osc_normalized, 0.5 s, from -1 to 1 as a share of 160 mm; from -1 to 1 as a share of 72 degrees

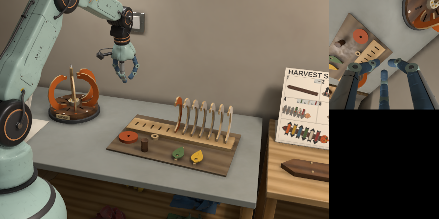R 598 -117 229, 15 -2 -99, 98 16 15, 22, tips 0 -19 147, 16 9 147, -17 10 147. Base. Camera -773 -614 831, 87 21 -45, 25 -97 3

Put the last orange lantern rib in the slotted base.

[-0.018, -0.527, 0.008, 0.108, -0.060, -0.557, 0.69, 0.000, 0.000, 0.000, 0.000, 0.000, 0.000, 0.000, 0.000, 0.000, 0.000, 0.000, 0.000]
